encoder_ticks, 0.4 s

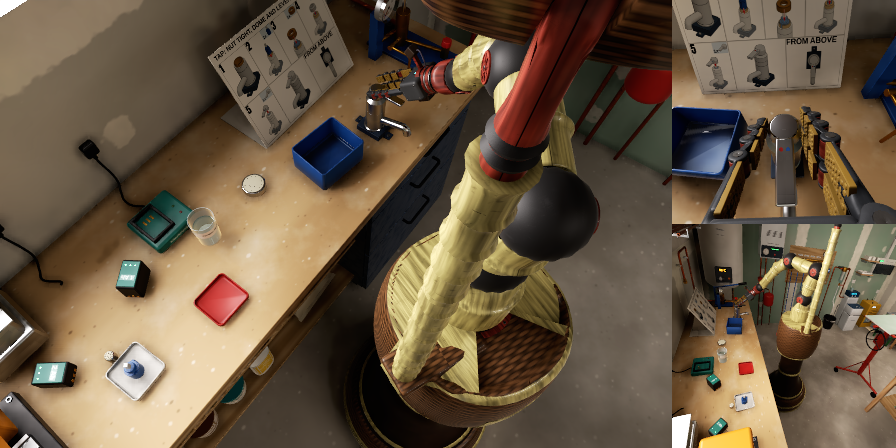R joints 33 -13 88 66 86 40 53, 627 -170 1072, 72 30 -63, 38 -93 -1, 42. Torso joints 383. Base. Camera -136 375 2048, 42 -22 -88, -50 -87 -2
2418,1905,3054,2795,3028,2499,2656,42,383,0,0,2048

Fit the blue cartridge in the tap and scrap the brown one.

2420,1898,3019,2814,2999,2502,2693,32,383,0,0,2048
